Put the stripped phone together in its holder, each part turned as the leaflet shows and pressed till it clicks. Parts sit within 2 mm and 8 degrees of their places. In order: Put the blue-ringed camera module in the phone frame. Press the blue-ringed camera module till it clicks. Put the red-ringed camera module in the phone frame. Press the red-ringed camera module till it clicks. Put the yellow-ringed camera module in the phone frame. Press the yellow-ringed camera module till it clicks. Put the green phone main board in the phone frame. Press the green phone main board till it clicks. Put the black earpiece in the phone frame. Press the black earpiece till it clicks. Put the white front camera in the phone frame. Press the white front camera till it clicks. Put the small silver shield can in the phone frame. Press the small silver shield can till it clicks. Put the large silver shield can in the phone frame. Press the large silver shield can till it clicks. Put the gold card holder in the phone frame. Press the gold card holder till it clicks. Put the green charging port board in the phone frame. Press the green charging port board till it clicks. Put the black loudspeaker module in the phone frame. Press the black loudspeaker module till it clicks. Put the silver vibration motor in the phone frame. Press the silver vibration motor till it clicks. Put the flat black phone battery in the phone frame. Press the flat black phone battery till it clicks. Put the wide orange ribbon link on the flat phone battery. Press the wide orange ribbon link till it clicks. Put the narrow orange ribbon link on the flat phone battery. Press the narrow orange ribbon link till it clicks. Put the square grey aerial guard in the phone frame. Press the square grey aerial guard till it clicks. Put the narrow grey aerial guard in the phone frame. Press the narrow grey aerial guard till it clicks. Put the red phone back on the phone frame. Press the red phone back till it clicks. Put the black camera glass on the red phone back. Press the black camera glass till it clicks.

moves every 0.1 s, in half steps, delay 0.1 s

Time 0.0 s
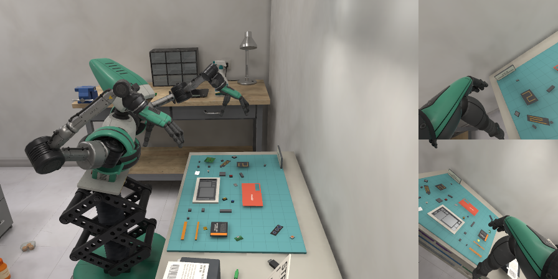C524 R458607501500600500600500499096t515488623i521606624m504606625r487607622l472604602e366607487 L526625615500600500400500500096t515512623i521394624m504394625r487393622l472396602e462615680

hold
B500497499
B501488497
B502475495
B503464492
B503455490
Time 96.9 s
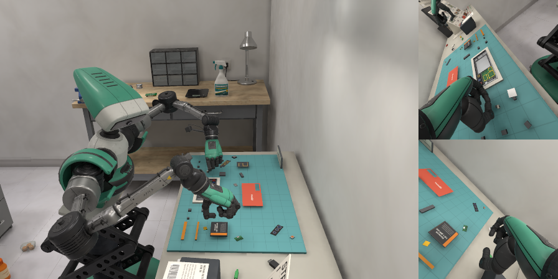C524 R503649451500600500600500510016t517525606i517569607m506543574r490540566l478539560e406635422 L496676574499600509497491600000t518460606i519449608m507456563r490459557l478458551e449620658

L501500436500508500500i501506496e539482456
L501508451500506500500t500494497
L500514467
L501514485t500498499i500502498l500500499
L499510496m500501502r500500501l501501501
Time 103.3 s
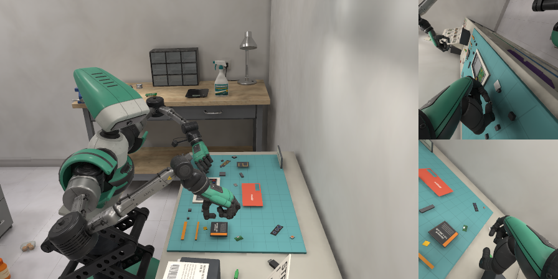C524 R503649450500600500600500510016t517525606i517569607m506543574r490540566l478539560e406635422 L493680580550587497507500600000t518464606i519446608m506456565r490459558l479460553e426631674

L502480501499482515500
L506484501497472523500
L509490502497462530500m500498499r499499499l500499499
L511494504494456534500
L512496505490454537500e518482490
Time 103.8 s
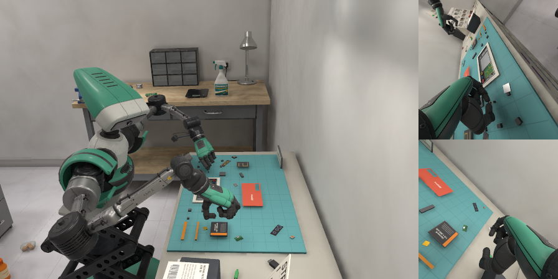C524 R503649450500600500600500510016t517525606i517569607m506543574r490540566l478539560e406635422 L495677581528596505478501598000t518465606i519446608m506455563r490458556l478459551e431627671

L512496507486452536500i501505497r500498499e512486489
L510496508484452535500e507492494
L511500510481454533500
L512500509478454530500
L511502510476452528500
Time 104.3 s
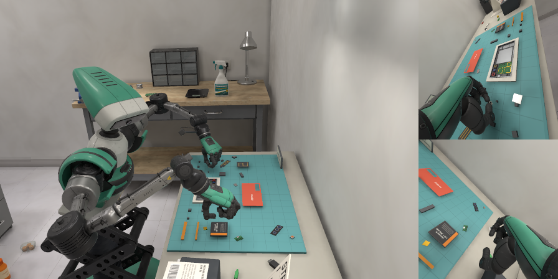C524 R503649450500600500600500510016t517525606i517569607m506543574r490540566l478539560e406635422 L497677582495600494438501578000t518464606i519446608m506455563r490457556l478458551e432626671

L507500513473452527500
L507502513471454523500
L507504511468454522500
L505506511469458518500
L504508509472462513500
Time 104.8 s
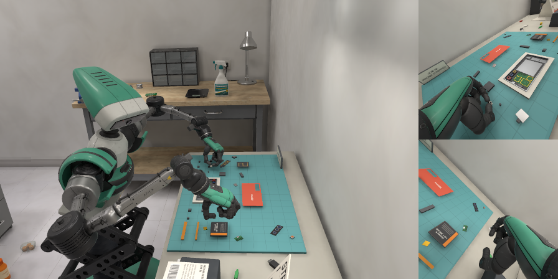C524 R503649450500600500600500510016t517525606i517569607m506543574r490540566l478539560e406635422 L498677584483591462410501544000t518464606i519446608m506455563r490457556l478458551e425631674

L502510508478470509500
L501510506483478506500
L501510504490486502500
L500510502496494501500
hold
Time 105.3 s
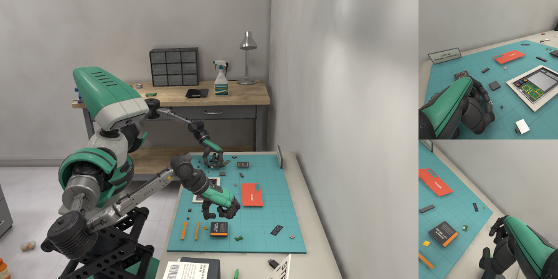C524 R503649450500600500600500510016t517525606i517569607m506543574r490540566l478539560e406635422 L499680585486584447404501526000t518464606i519446608m506455563r490457556l478458551e420634676

L500502500
hold
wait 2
L500502500502498500500
L500506498504498501500
L500506498
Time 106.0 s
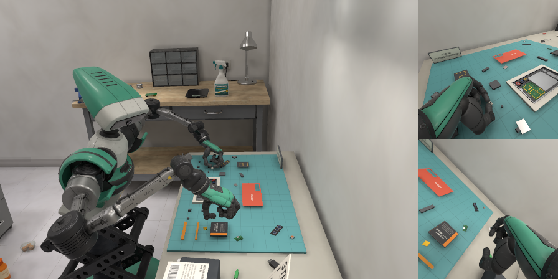C524 R503649450500600500600500510016t517525606i517569607m506543574r490540566l478539560e406635422 L499681585487584447403501525000t518464606i519446608m506455563r490457556l478458551e421634676

L500506498502498501500
L500506500
L500504500500500500500
hold
hold
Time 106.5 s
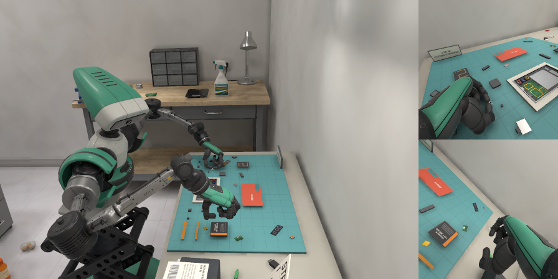C524 R503649450500600500600500510016t517525606i517569607m506543574r490540566l478539560e406635422 L499682585487585448403500525000t518464606i519446608m506455563r490457556l478458551e421634675

Lt500497499i500502499
Lt499500500i500501500
Lt500501500i500499500
Lt500502500i500498500
Lt501503500i500497500
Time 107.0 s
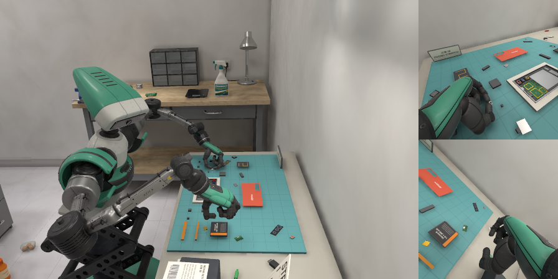C524 R503649450500600500600500510016t517525606i517569607m506543574r490540566l478539560e406635422 L499682585487585448403500525000t517465606i519446608m506455563r490457556l478458551e421634675

L498500500t500505500i499493500m500501502r500501502l500501501
Li499493500m500502506r500502504l500501504
Lt500502500m500502507r500504505l501502506
Lm500501507r500501506
Lm500500505r500500504l500500502
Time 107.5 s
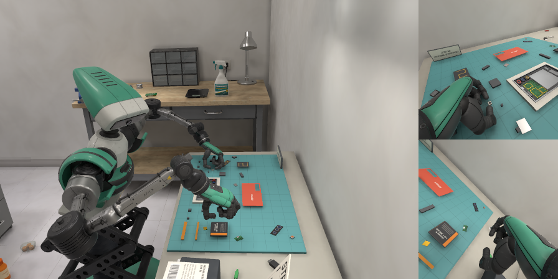C524 R503649450500600500600500510016t517525606i517569607m506543574r490540566l478539560e406635422 L499682585487585448403500525008t518470606i518437608m506457569r490460561l478460556e421634675

Lm500499504r500499503l500500502
Lm500500502r500500502
Lm500500501r500500503
L500496500r500500503l500500502
L500492498506500499500
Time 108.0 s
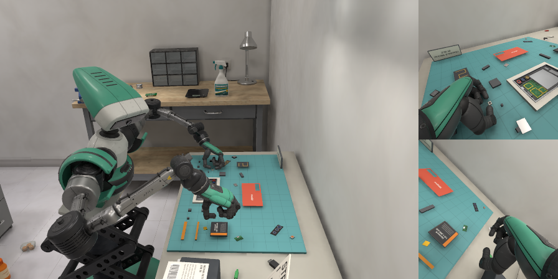C524 R503649450500600500600500510016t517525606i517569607m506543574r490540566l478539560e406635422 L499682585487585448403500525008t518470606i518437608m506457574r490460566l478461559e421634675

L498488499518500496500r500500501l501500501
L497488497527500494500
L497490497529500493500r500500499
Re500500498 L497492497529500493500e526476490
L498494499529498493500
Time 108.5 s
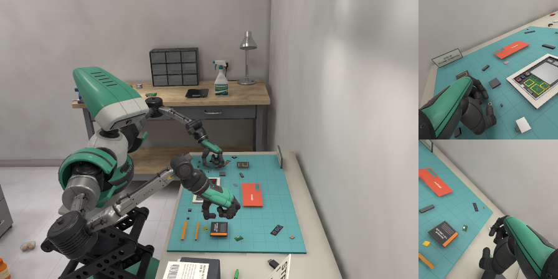C524 R503649450500600500600500510016t517525606i517569607m506543574r490540566l478539560e406634422 L498680585491595469403499525008t518470606i518437608m506457574r490459566l479461560e426630674

L498494499529498493500
L497494497529500493500
L497494497529500493500
L497494497529498491500
L500496498523498493500
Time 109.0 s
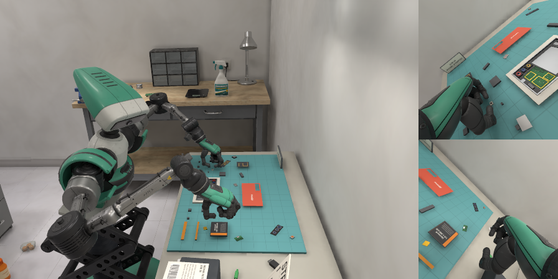C524 R503649450500600500600500510016t517525606i517569607m506543574r490540566l478539560e406634422 L498679586499600495403500523008t518470606i518437608m506457574r490459566l479461560e434624669

L500498498512500497500
hold
hold
hold
hold
L502508501498490500500
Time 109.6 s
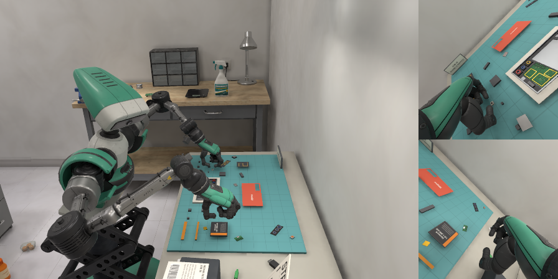C524 R503649450500600500600500510016t517525606i517569607m506543574r490540566l478539560e406635422 L498679586500600500403500523008t518470606i518437608m506457574r490459566l479461560e436622668

L504516501499480502500e514492490
L502518501499484502500e514492489
L502514501
L500508500
hold
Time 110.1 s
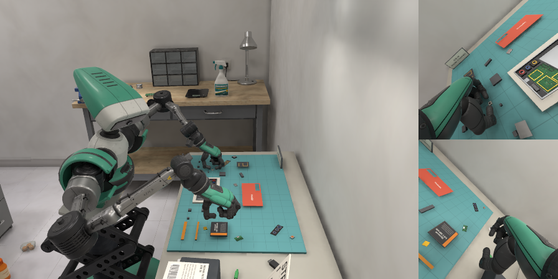C524 R503649450500600500600500510016t517525606i517569607m506543574r490540566l478539560e406634422 L499683586499600499401499513008t518470606i518437608m506457574r490459566l479461560e438622667

hold
L500500500
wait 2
Lt500495500i501505500
hold
Li501505500
Lt500498500i500505500
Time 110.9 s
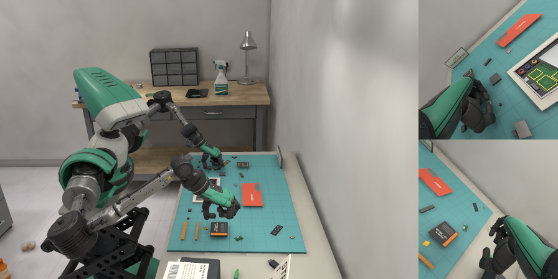C524 R503649450500600500600500510016t517525606i517569607m506543574r490540566l478539560e406634422 L499683586499600499401499514001t518465606i519442608m506457574r490459566l479461560e438622667

Li500505500
Lt500498500i501505499
Lt500502500i500501499
Lt500499498i500503498r500500499l500500499
Lt500497498i500504498m500500497r500500497l500500498
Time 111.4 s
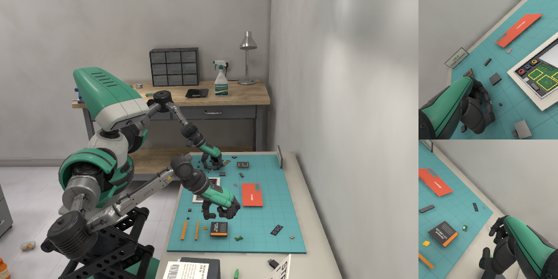C524 R503649450500600500600500510016t517525606i517569607m506543574r490540566l478539560e406634422 L499683586499600499401499514000t518465606i519446608m507457574r490459566l479461559e438622667

Ll500500497
Lt501495498i501505498m500500497r500500497
Lm500500497r500500497l500500498
Lt500494498i501506497m500500497r500500497l501499498
Lt500493497i501507496m500500497r500500497l501499498
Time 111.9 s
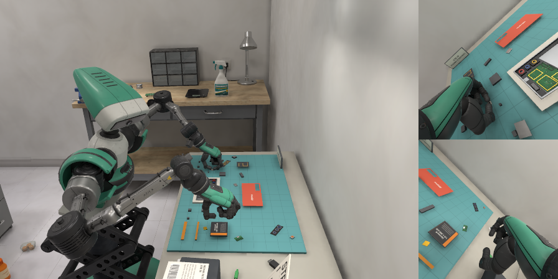C524 R503649450500600500600500510016t517525606i517569607m506543574r490540566l478539560e406634422 L499683586499600499401499514000t518465606i519446609m507457569r490460561l479460555e438622667

hold
L498496500t501493497m500500497r500499497l500500498
L498490500
L499480494m500500497r500499498l500500498
L496468484500498500500
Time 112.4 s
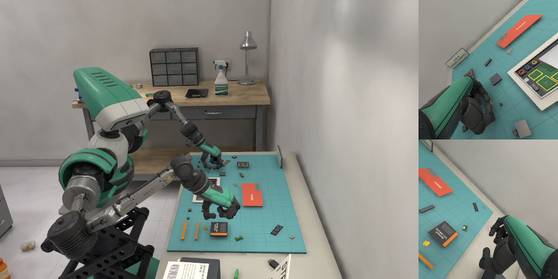C524 R503649450500600500600500510016t517525606i517569607m506543574r490540566l478539560e406634422 L498681585499600499401499513000t518465606i519446609m507457565r490459558l479460553e438621666

L496466464m500499498r499499498l500499499
L492474438500496500500
L489484420500496500500e559456437
L489496418500496500500e558458431
L490506431500496500500
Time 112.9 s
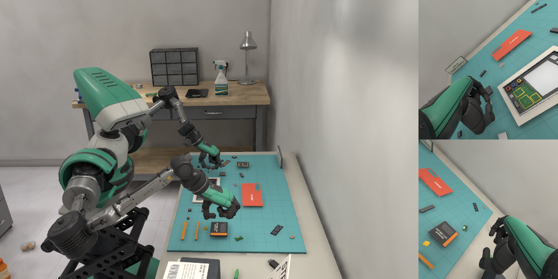C524 R503649450500600500600500510016t517525606i517569607m506543574r490540566l478539560e406635422 L496675569499600500401499510000t518465606i519446609m507456563r490458556l478459551e450612654

L492512448
L495514468
L499512488
L500508498
L500504500
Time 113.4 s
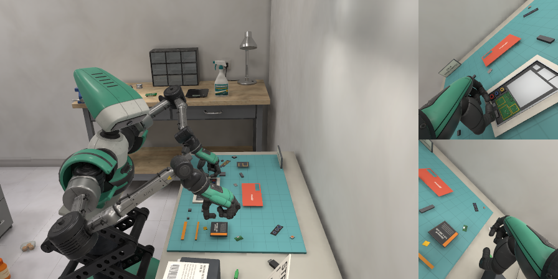C524 R503649450500600500600500510016t517525606i517569607m506543574r490540566l478539560e406635422 L495678561499600499400499509000t518465606i519446609m507456563r490458556l478459551e456611647

hold
L500500500500498500500
hold
hold
hold
L500504500
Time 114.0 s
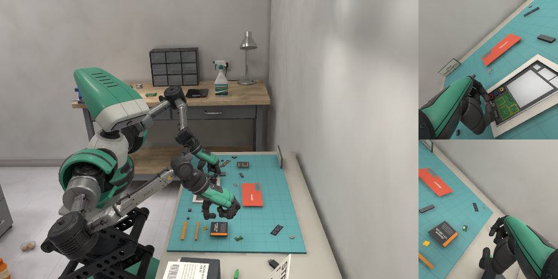C524 R503649450500600500600500510016t517525606i517569607m506543574r490540566l478539560e406635422 L495679561499600499400499508000t518465606i519446609m507456563r490458556l478459551e456611646

L500508500
L500508500
L500506500
L500506500
L500506500
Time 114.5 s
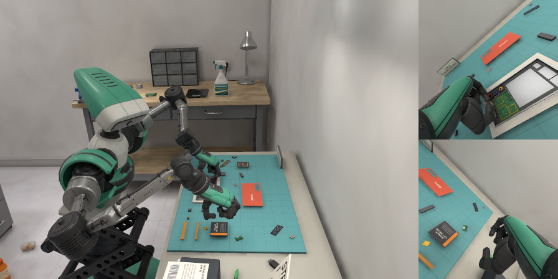C524 R503649450500600500600500510016t517525606i517569607m506543574r490540566l478539560e406635422 L496681561499600499400499508000t518465606i519446609m507456563r490458556l478459551e457612646

hold
L498498500
hold
L500500500
hold
hold
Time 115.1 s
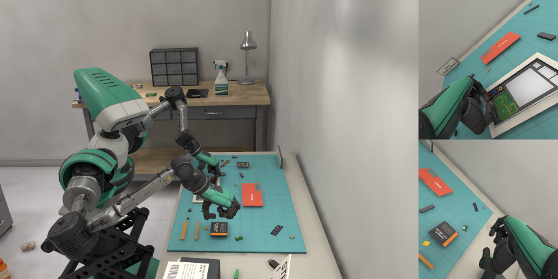C524 R503649450500600500600500510016t517525606i517569607m506543574r490540566l478539560e406635422 L496681561499600499400499508000t518465607i519446608m507456563r490458556l478459551e457612646

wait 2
L498500499
L498502499
L500504500
hold
L500500500
hold
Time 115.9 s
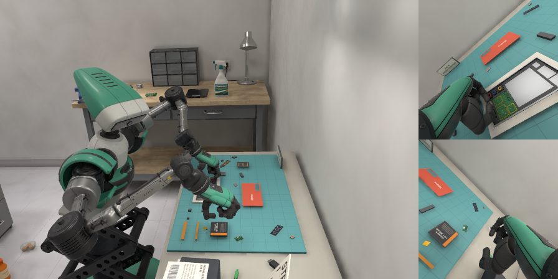C524 R503649450500600500600500510016t517525606i517569607m506543574r490540566l478539560e406635422 L495681561499600499400499508000t518465607i519447608m507456563r490458556l478459551e457612646

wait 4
Lm500499500r500499500l500499499
Lt500497498i500503498
Lt500501500i500499500m500501500r500501500l500501500
Lm500501500r500501500l500501501
Lt500502500i500498500
Lt500503500i499497500
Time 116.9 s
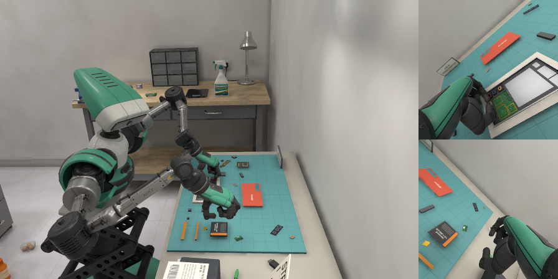C524 R503649450500600500600500510016t517525606i517569607m506543574r490540566l478539560e406635422 L495681561499600499400499508000t518466607i519446608m507456563r490458556l478459551e457612646

Lt500504500i499495500
Lt500502500i499495501
Lt500499500i499494501
L502496500
L502494500t500499500i499494502
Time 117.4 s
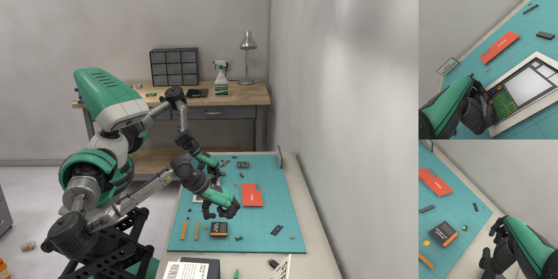C524 R503649450500600500600500510016t517525606i517569607m506543574r490540566l478539560e406635422 L495681561499600499400499508003t518468607i519444607m507456563r490458556l478459552e457612646

hold
L504494501
Li499495502
hold
Lm500500504r500501502l501501502
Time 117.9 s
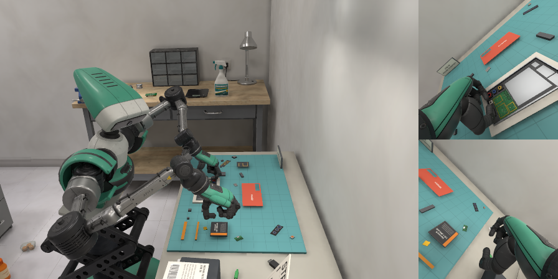C524 R503649450500600500600500510016t517525606i517569607m506543574r490540566l478539560e406635422 L495680561499600499400499508005t518467606i518438609m507456563r490458556l478459552e457612646

Li500501499m500501506r500501506l501502503
L498500500500500498500t500497500i501505499m499500511r500501509l501502508
L498500499499500496500t500495500i501506499
L498500499501500496500i501505500r500500504
L498500499501500494500i501505500m500500501
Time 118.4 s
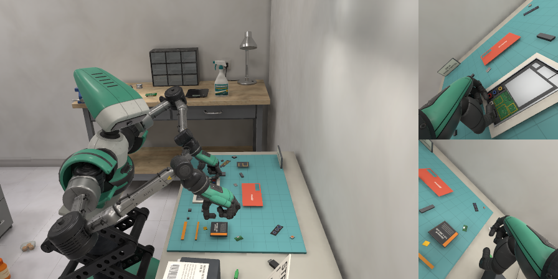C524 R503649450500600500600500510016t517525606i517569607m506543574r490540566l478539560e406635422 L495680561500600499400501508000t518464607i519443608m506456574r490460565l479461559e457612646

L498500499501500494500i501505500
L496502499501500494500t500499500i500505500
L496502499501500494500t500498500
L496502499499500494500t500496500
L498502499499500494500t500495499i500501499
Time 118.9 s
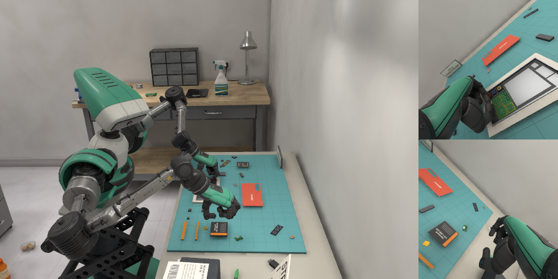C524 R503649450500600500600500510016t517525606i517569607m506543574r490540566l478539560e406635422 L495681560506600500401507508000t518462607i519449608m506457574r490460566l479461560e457612646

L498506499t500499499
L498508500t500497498i501504498m500500499r500500499l500499499
Lt501495497i501506497m500500497r500500497l501500497
L499506504i501507497l501500497
L499500504m500500497r500500497l501499497
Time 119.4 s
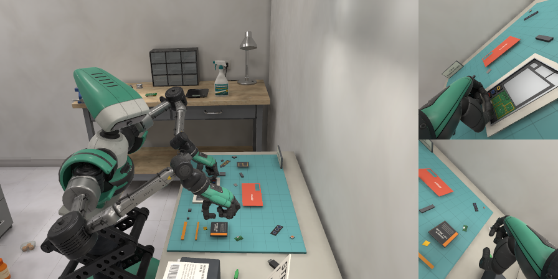C524 R503649450500600500600500510016t517525606i517569607m506543574r490540566l478539560e406635422 L495681560509600499401509508000t518460606i519449607m506457572r490460564l479461558e457613646

L499496504m500500497r500500497l501499497
L500490502m500500497
L500486500t501494497m500500497r500500497l500500498
L500490500m500500497l500500498
Lm500500497r500499497l500500498
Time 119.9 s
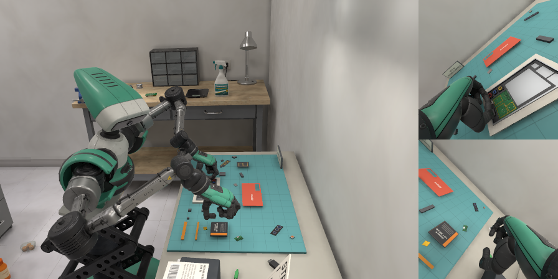C524 R503649450500600500600500510016t517525606i517569607m506543574r490540566l478539560e406635422 L494679561508600499401508508000t518460606i519450607m506456567r490460560l479460554e457612646

Lm500500497l500499498
Lr500499498
Lm500499498r500499498l500499499
Lt500498499i500501499l500499499
Lm500499501r500499501l500500501
Lt500499499m500500503r500500502l500501502
Lm500501503r500500503
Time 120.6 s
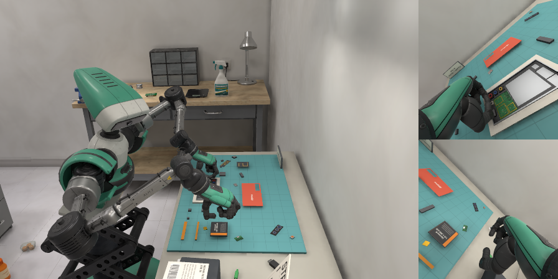C524 R503649450500600500600500510016t517525606i517569607m506543574r490540566l478539560e406635422 L495679561508600499401508508000t517460606i519449608m506455564r490458557l478459552e457612646

L500502500m500501503l501501502
L500506498i501501499
L499508496r500500501
L499508496
L500508498502500501500
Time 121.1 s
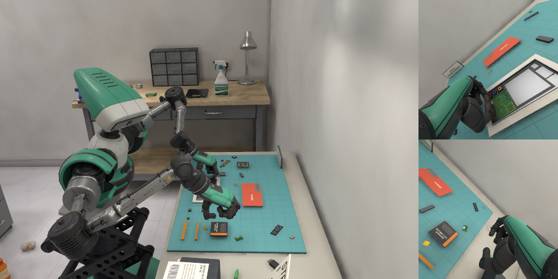C524 R503649450500600500600500510016t517525606i517569607m506543574r490540566l478539560e406635422 L495680560508600499401508508000t517461606i520449608m506456567r490458560l479460554e458613646

L500508500i500502499
L499506504500500500500t501497499i500503499m500500501l500500501
L499504506t501495498i500505498m500500499r499500499l500499500
L501500506t501494497i501506497m500499498r499500498l500499498
L501494504m500500497r500499497
